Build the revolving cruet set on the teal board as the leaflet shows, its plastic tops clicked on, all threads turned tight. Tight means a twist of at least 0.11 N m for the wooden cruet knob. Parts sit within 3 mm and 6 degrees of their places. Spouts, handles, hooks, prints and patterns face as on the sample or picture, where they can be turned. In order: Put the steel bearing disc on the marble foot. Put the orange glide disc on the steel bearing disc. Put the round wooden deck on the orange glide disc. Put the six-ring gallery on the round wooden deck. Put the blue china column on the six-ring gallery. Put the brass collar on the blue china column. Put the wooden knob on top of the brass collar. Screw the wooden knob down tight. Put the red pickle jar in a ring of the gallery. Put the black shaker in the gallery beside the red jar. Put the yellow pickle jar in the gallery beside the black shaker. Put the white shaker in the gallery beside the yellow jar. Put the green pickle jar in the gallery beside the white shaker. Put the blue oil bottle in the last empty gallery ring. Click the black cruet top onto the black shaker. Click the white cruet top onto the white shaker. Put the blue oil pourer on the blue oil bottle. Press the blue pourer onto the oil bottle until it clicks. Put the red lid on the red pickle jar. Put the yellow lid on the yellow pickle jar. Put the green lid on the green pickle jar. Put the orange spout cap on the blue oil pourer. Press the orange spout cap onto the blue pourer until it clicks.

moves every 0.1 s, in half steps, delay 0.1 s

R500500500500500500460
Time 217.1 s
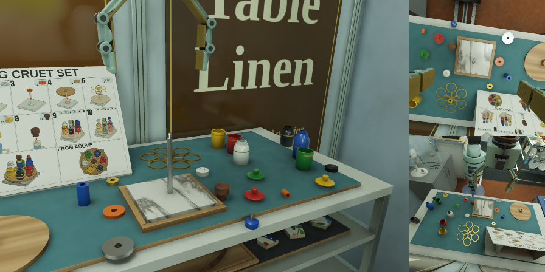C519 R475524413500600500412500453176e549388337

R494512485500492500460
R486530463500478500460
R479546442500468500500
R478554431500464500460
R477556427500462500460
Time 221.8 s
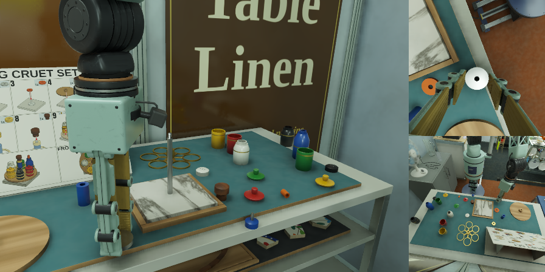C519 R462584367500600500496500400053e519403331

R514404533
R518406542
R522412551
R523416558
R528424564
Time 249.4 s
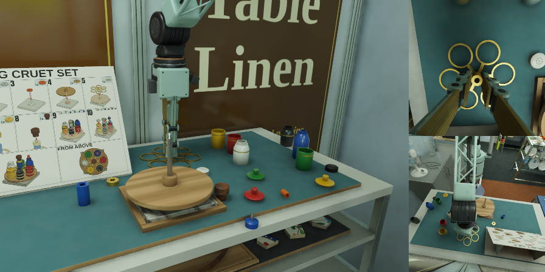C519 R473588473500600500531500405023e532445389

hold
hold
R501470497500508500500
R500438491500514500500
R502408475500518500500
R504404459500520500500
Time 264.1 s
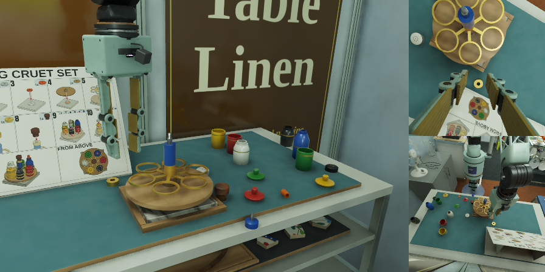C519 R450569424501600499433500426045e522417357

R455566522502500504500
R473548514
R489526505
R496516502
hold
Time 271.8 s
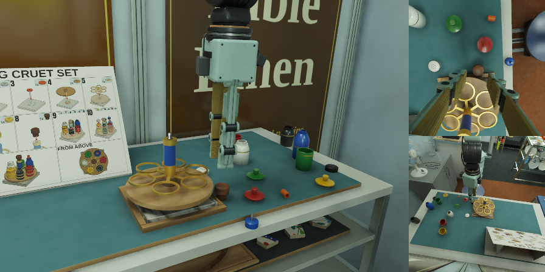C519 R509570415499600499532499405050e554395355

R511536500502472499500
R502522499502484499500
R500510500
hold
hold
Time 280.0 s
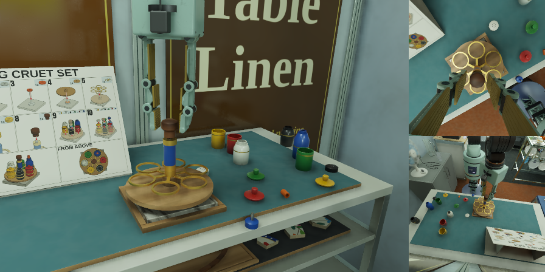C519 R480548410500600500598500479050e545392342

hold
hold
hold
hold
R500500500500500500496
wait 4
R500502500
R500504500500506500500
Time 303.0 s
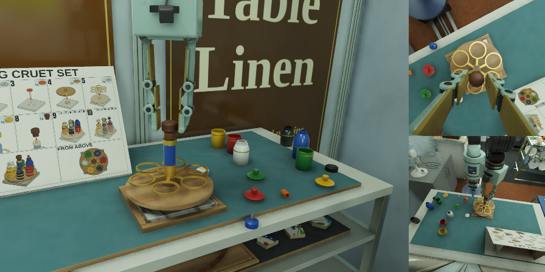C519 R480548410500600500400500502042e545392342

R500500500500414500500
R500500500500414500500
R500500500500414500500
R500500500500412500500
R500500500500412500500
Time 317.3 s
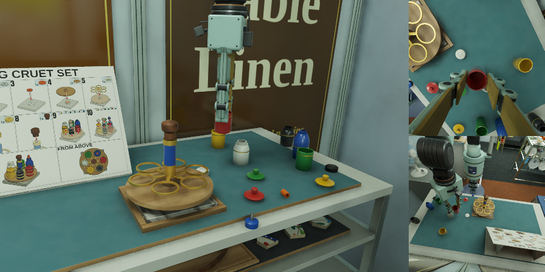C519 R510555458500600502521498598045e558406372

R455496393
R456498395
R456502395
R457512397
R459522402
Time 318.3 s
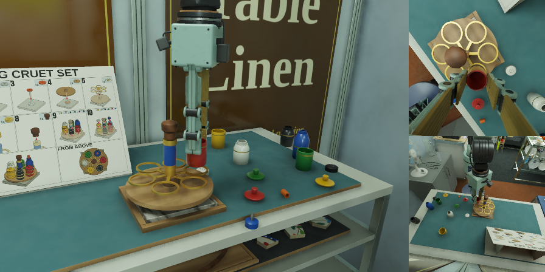C519 R494561417500600500521500598045e548395351

hold
hold
R501510502
R501522502
R498530501
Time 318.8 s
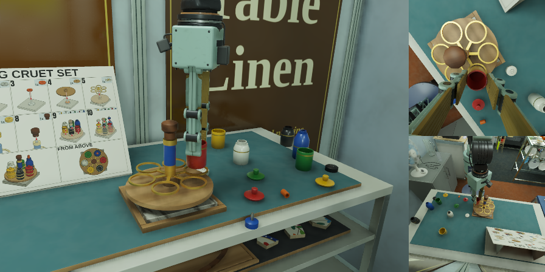C519 R494563417500600500521500598045e548396351

R498528501
R500526500
R500524500
R500516500
R500506500500500500510
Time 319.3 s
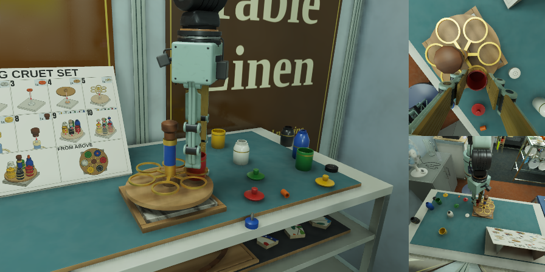C519 R494570418500600500521500598045e545399355

hold
R500500500
hold
hold
hold
R500466500
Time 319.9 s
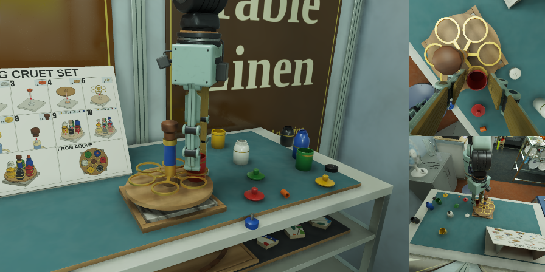C519 R494570418500600500521500598055e545400355

R502436499500498500500
R507424506500486500500
R514442518500472500507
R528462540499464498500
R545476557499462498500
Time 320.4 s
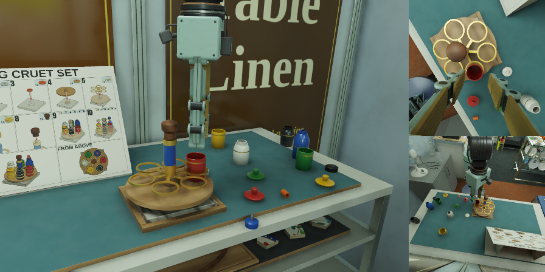C519 R496556420500600500508500600060e550394350

R559492575498464501500
R567502584500466500500
R572506589500470500500
R572512589502470499500
R572516591502468499500
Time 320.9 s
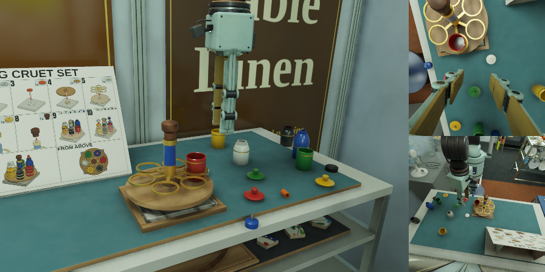C519 R511555440499600499478501597062e558397360

R572516589504466498500
R570516590504464498500
R571514587504464498500
R571516587504464498500
R570516590504464498500
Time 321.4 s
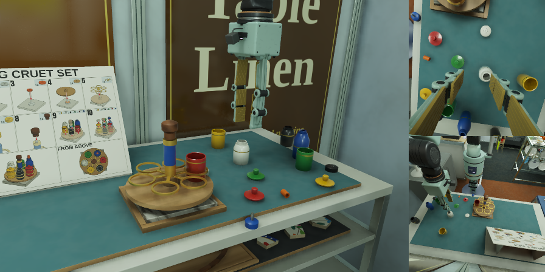C519 R529559463500600498448501586062e567405375

R572518589504464498500
R570516590504464498500
R569516588504464498500
R570516590504466500500
R572518589504468500500
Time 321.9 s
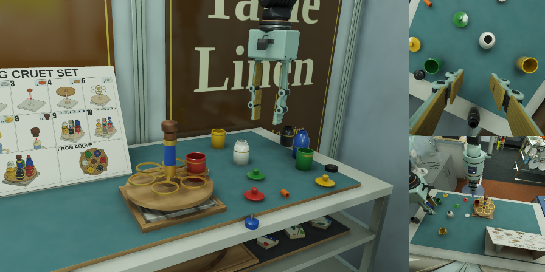C519 R547562486500600498424501564062e576416389

R571516587504470500500
R569518588504472498500
R569518588504474498500
R566524585504472498500
R560524576504468500500
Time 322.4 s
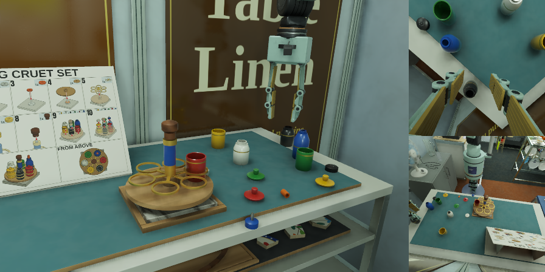C519 R566567510500600498408501540062e587434406

R541524554504466500500
R524520531504470498500
R507514512
R500510504504494498500
hold
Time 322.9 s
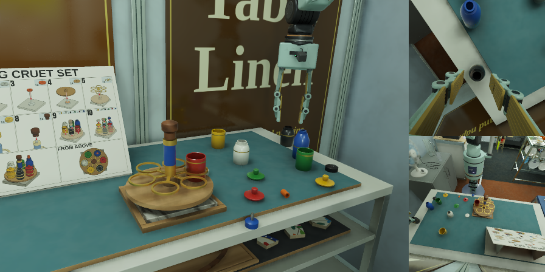C519 R573572518500600499402500521062e590442411

hold
R499500498
hold
R500504500
R500522500
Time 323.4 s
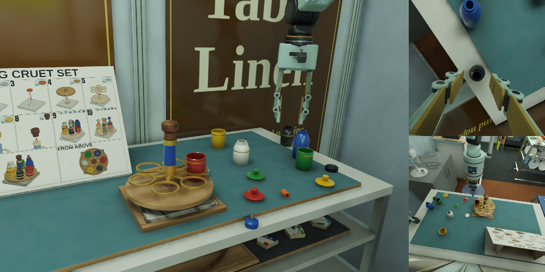C519 R572572518500600500402500520062e590441411

R499542498
R499556498
R500552500
R500540500
R500528500
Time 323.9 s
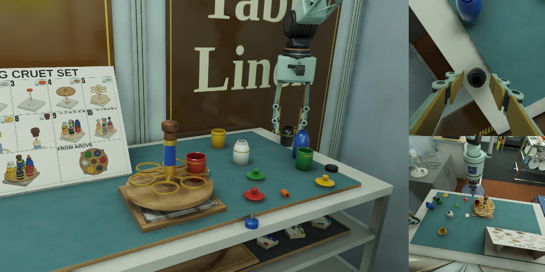C519 R572583518500600499402500520062e590446413

R500514500
R500504500
hold
R500500500500500500480
R500500500
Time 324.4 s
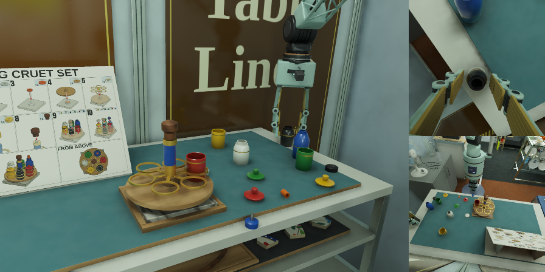C519 R572585518500600500402500521062e590448414

hold
hold
hold
hold
R498466495500498500496
R494432487500494500500
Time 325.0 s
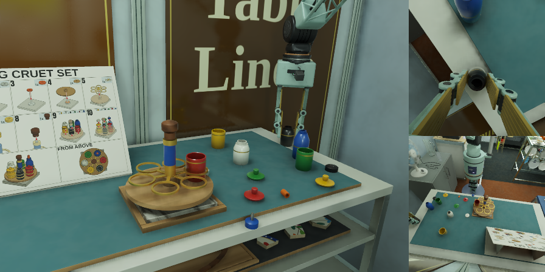C519 R572585518500600499402500520045e589448414

R481410462500490500500
R469422439500488500500
R459440415499488498500
R454454404497490499500
R451472397496490500500
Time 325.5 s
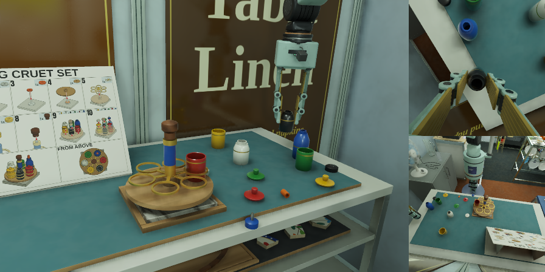C519 R567568506500600502401500512044e587429402

R450482395494490501500
R450486395496490500500
R448488396496492500500
R448490396496492500500
R450490395494490501500
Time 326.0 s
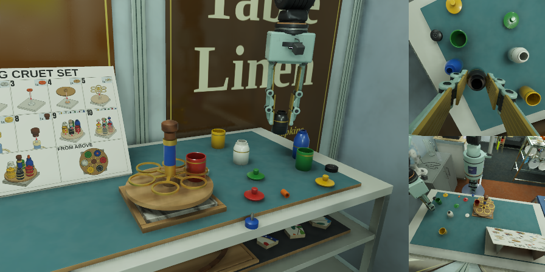C519 R554563480500600502400500504044e581410385

R450490395494490501500
R450488395496490500500
R448488396496490500500
R450490395496490500500
R451490397494490501500
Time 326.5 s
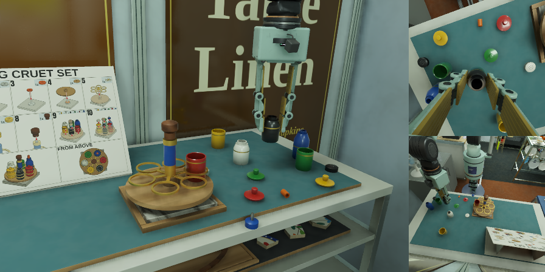C519 R542560453500600502400501495044e574397369

R450490395494490501500
R448488396496490500500
R448490396496492502500
R448490396496492502500
R448490396496490502500
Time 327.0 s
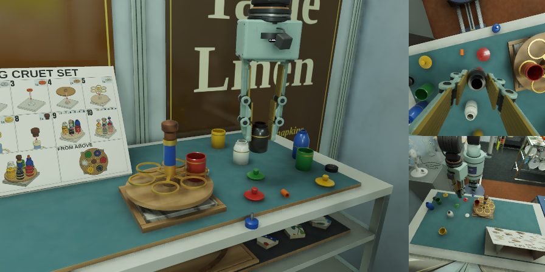C519 R529557426501600502401501487044e568388353

R443490399496490500500
R437490405496490500500
R420492426494490501500
R405496452494488501500
R395510489495488502500
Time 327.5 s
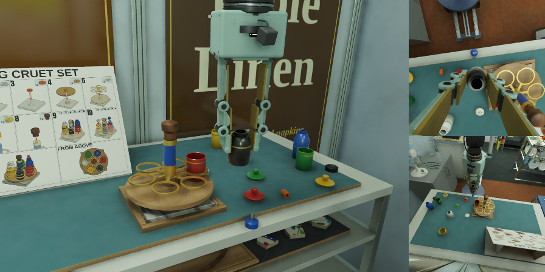C519 R514555401501600502402501478044e561382338

R397528514496488502500
R426540521497492503500
R460544513500494504500
R487532506502496505500
R497516503
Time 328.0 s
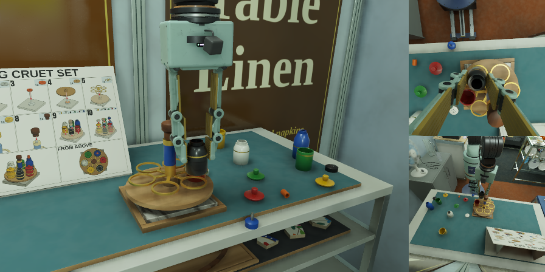C519 R494561401503600499405502470044e547391343

hold
hold
hold
R498512501
R496522502
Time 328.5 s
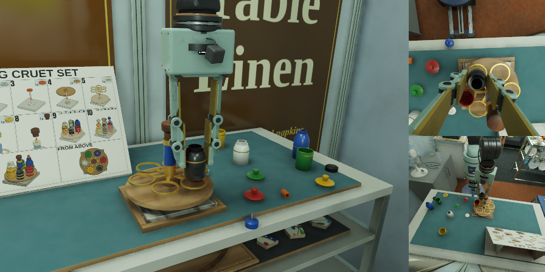C519 R493563402501600500405500469044e547391343

R496530502
R500530500
R500528500
R500524500
R500516500
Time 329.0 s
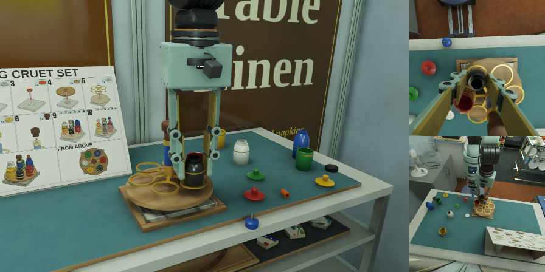C519 R493570402501600500405501469044e544395346

R500508500500500500510
hold
hold
hold
hold
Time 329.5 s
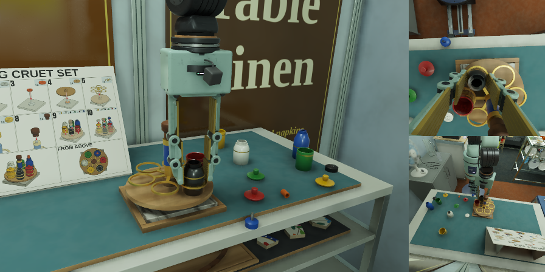C519 R493572402501600500405501469055e543396347

hold
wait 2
R500466500
R500430500
R500398500
R500394500
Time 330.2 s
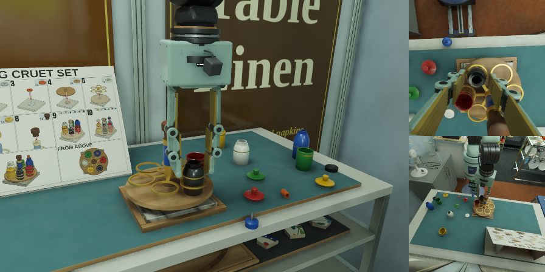C519 R493563402500600500405500469055e548390342

R500390500
R502392505498504501500
R506420534498516501500
R513454569497526499507
R516494598497526499500
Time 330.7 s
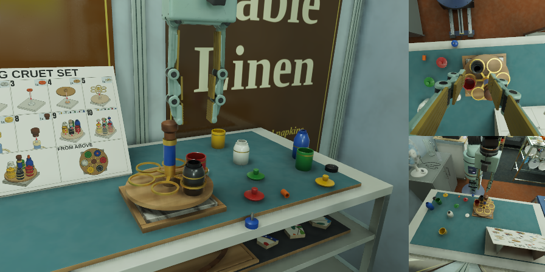C519 R494539404499600501404500473055e556383334

R521518607499522498500
R521532609502518499500
R519538608502516499500
R521540609503518501500
R521542609504518500500
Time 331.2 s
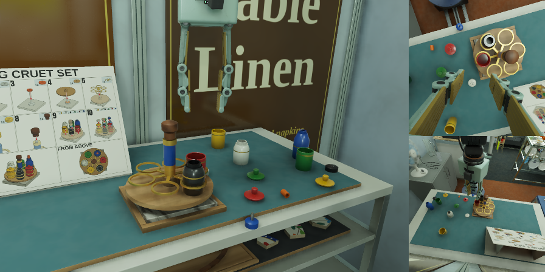C519 R498543432500600498400500493062e555395355

R521542607504520500500
R518540606504520500500
R521542607504520500500
R521542609504518500500
R521542607504518500500
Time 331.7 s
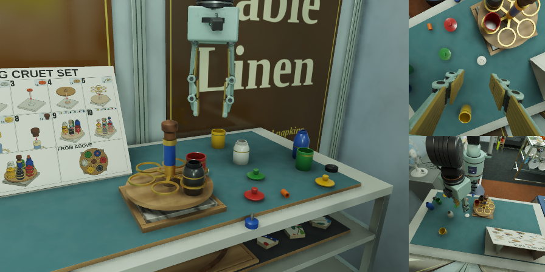C519 R503552457500600498400500509062e554407371

R521542607504518500500
R520544605504516500500
R521544607504514500500
R520548605504514500500
R520548600506518499500
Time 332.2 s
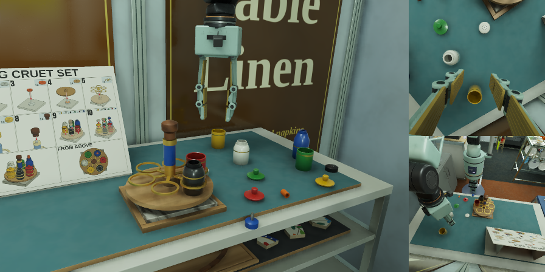C519 R507562483500600497403501523062e554427390

R514546577506520499500
R509538551505518502500
R504524524505512502500
R502514510
hold
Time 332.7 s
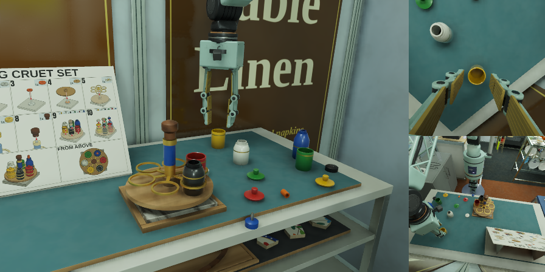C519 R510571500500600498407501537062e555443402

hold
hold
hold
R499524498
R499546498
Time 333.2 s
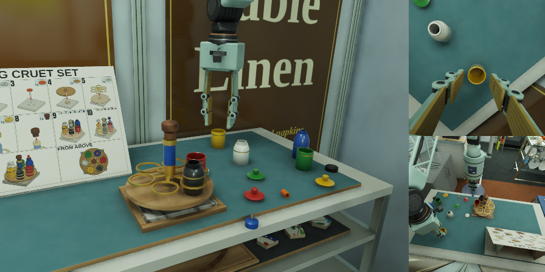C519 R510572500500600500407500538061e555442401

R500552500
R500536500
R500516500
hold
hold
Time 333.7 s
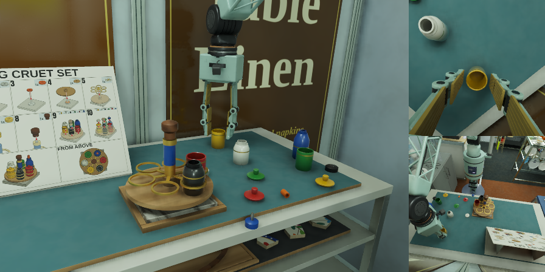C519 R510581500500600500407500538062e554447403

R500498500500500500480
hold
hold
hold
hold
hold
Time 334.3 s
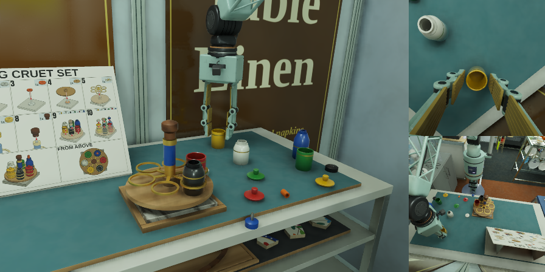C519 R510581500500600500407500538045e554447403

hold
hold
R497474484
R497448462
R493432433
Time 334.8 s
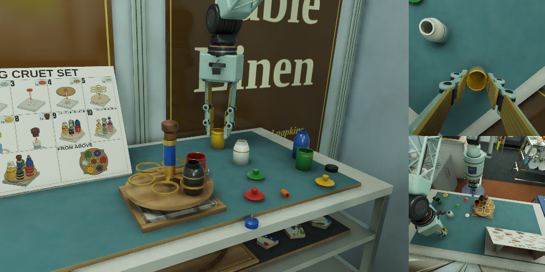C519 R510579499500600500407500538043e554445402

R491442410
R489454396
R491456390
R491460390
R489462391
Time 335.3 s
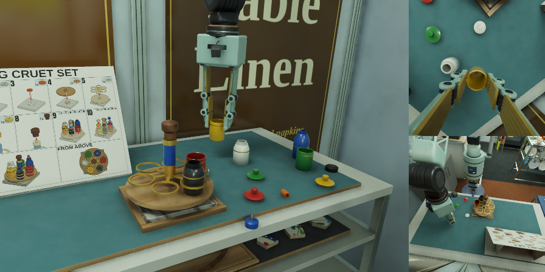C519 R508565474499600502407499538043e555421385

R489462389
R489464389
R489464391
R489464391
R489462391
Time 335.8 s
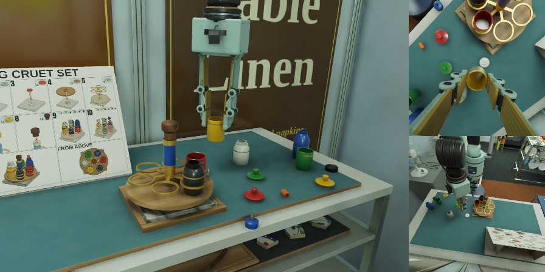C519 R506556446499600502407498538043e556402366

R489462389
R489462389
R489464389
R489464389
R483464392
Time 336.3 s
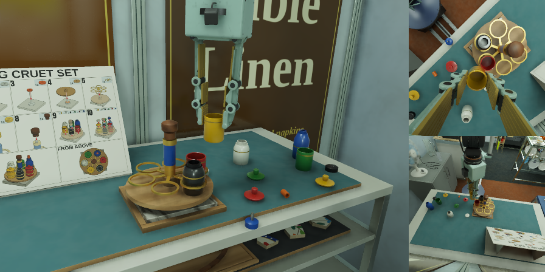C519 R503547418499600502407499538043e558388346

R470466397
R453470407
R425482434
R405500463
R407530486
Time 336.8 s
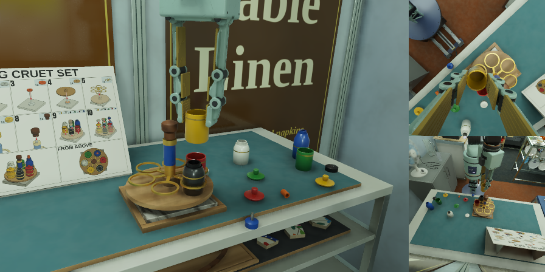C519 R492539396500600502407499538043e557380329

R426554495
R459554501
R481542502
R498530501
R500528500
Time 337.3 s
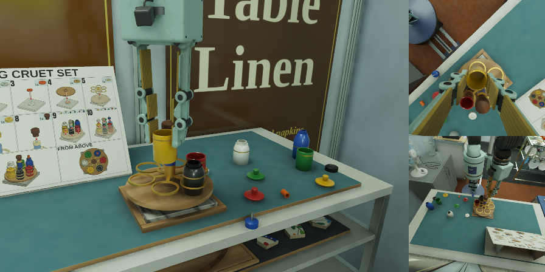C519 R479550394501600500407501538043e544388334

R499530503
R500528500
R500528500
R500526500
R500524500
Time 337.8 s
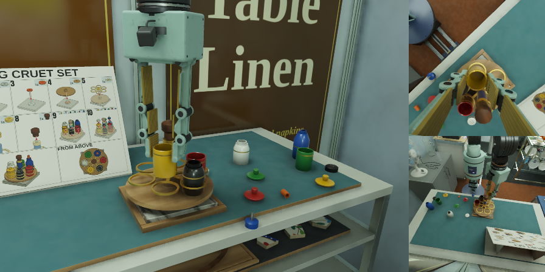C519 R479558394500600500407500538043e542391337

R500522500
R500516500
R500510500
hold
hold
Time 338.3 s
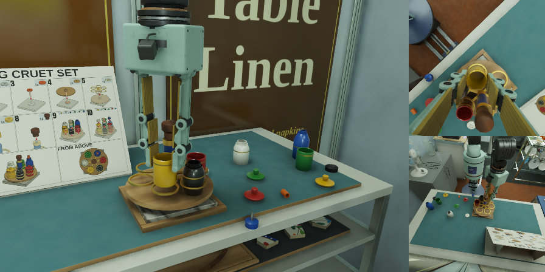C519 R479562394500600500407500538043e540393339

hold
R499508503
R499520503
R499530503
R500530500502500499500
R500526500
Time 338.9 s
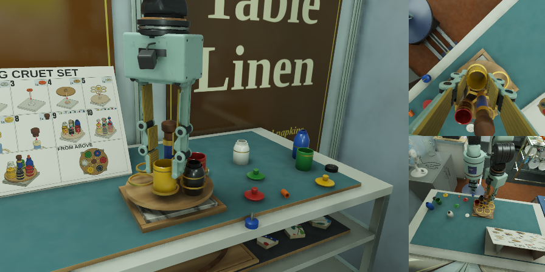C519 R479566395500600500407500538043e538395340

R499524498
R500514500
R502506499500500500511
R502500499
hold
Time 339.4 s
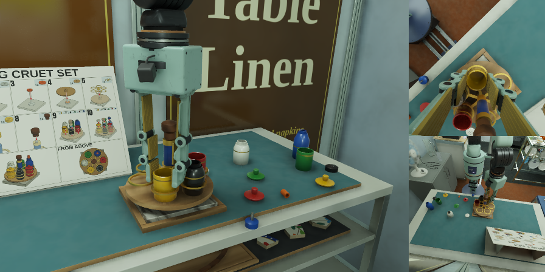C519 R479570395500600500407500538044e536397342

hold
hold
hold
R500466500
R504432498500498500500
R522410495500486500500
